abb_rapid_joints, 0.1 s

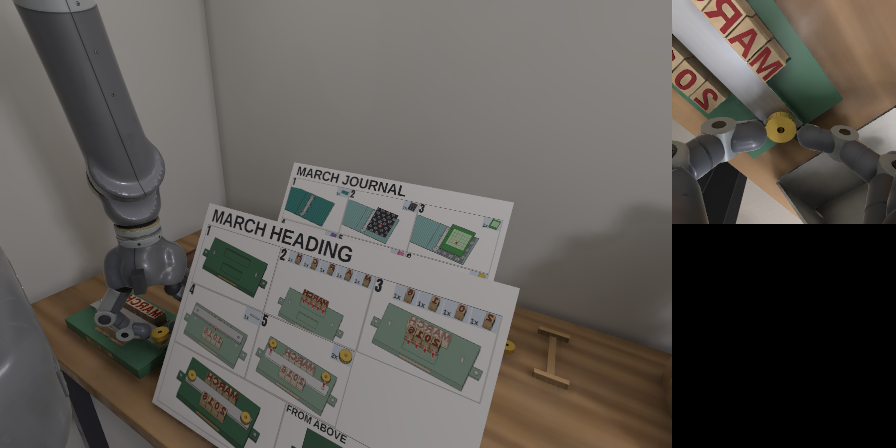R joints -53 38 -10 136 46 10 25, 313 242 842, 0 0 -100, 86 -50 0, 25, tips 0 -27 158, 30 111 168, 0 22 160, -30 111 167. Torso joints 838. Base. Camera 159 -292 1265, 67 62 -42, 69 -73 2
MoveAbsJ [-53.5,38.5,-10.2,136.0,46.2,10.1,24.7], vmax, fine, tool0;
g_MoveTo 25.3;
Set_thumb [0.0,-26.7,158.0];
Set_index [30.3,110.8,168.1];
Set_middle [0.0,21.8,159.5];
Set_ring [-30.3,110.8,167.2];
Set_torso [838.5];
Set_base [0.0,0.0,0.0];

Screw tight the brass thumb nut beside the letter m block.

MoveAbsJ [-53.5,38.4,-10.3,136.0,46.1,10.2,24.7], vmax, fine, tool0;
g_MoveTo 25.8;
Set_thumb [0.0,-26.2,157.4];
Set_index [30.3,122.8,159.1];
Set_middle [0.0,23.4,160.5];
Set_ring [-30.3,120.9,160.6];
